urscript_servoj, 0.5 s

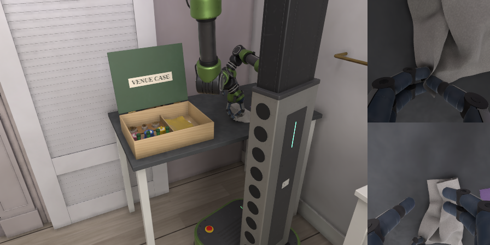R joints 17 -8 103 40 -92 96, 421 -250 103, -1 0 -100, -34 -94 0, 40, tips 0 -29 145, 12 28 146, -12 28 146. L joints -54 7 76 40 -85 84, 270 -154 33, 1 0 -100, -82 -57 0, 0, tips 0 5 141, 12 -7 144, -12 -6 144. Torso joints 768. Base. Camera -668 861 715, 72 -51 -46, -60 -80 -4
servoj([0.2908, -0.1366, 1.8009, 0.6960, -1.6090, 1.6782]) # right
rq_move(175) # right
set_thumb([0.000, -0.029, 0.145]) # right
set_index([0.012, 0.028, 0.146]) # right
set_middle([-0.012, 0.028, 0.146]) # right
servoj([-0.9361, 0.1139, 1.3184, 0.6971, -1.4750, 1.4620]) # left
rq_move(255) # left
set_thumb([0.000, 0.005, 0.141]) # left
set_index([0.012, -0.007, 0.144]) # left
set_middle([-0.012, -0.006, 0.144]) # left
set_torso([0.768])
set_base([0.000, 0.000, 0.0000])

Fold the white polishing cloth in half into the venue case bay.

servoj([-0.8826, -0.0441, 1.5042, 0.6948, -1.5204, 1.4518]) # left
set_thumb([0.000, -0.015, 0.129]) # left
set_index([0.012, 0.010, 0.135]) # left
set_middle([-0.012, 0.010, 0.136]) # left
set_base([0.000, 0.000, 0.0002])
